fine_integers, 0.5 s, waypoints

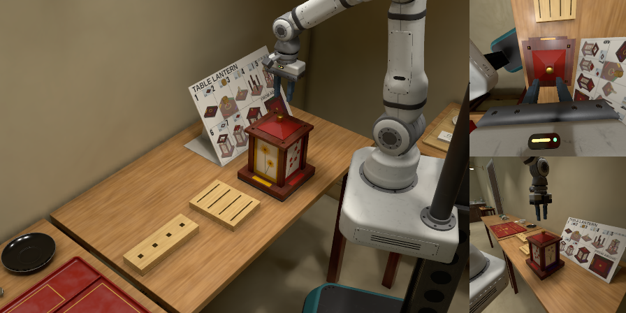R 405 -133 328, 0 0 -100, 94 -35 0, 34. Base. Camera 150 1284 1193, 22 -76 -61, -96 -28 0
40469,-13274,32785,25796,17868,29,3380,0,0,0

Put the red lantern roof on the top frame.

40298,-13124,34307,25817,17876,6,3380,0,0,4
